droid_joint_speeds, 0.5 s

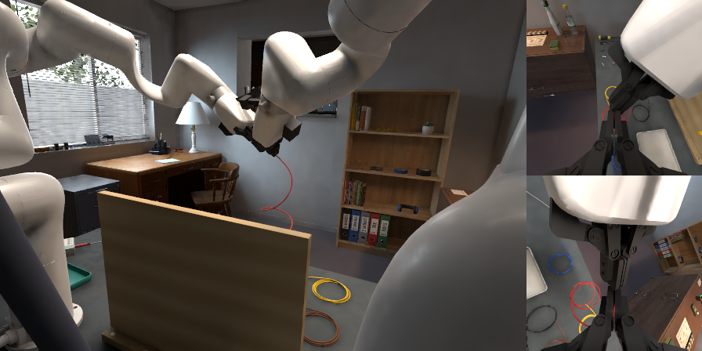R joints 71 -9 -27 125 -30 20 -14, 480 65 1212, 58 40 -70, 81 -29 51, 2. L joints 76 -20 -61 119 37 61 -91, 493 113 1218, 0 -78 -63, -100 0 0, 1. Camera -127 -282 1299, 83 51 -23, 53 -85 3

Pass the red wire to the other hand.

[0.00, 0.00, 0.00, 0.00, 0.00, 0.00, 0.00, 0.78, 0.00, 0.00, 0.00, 0.00, 0.00, 0.00, 0.00, 1.00]
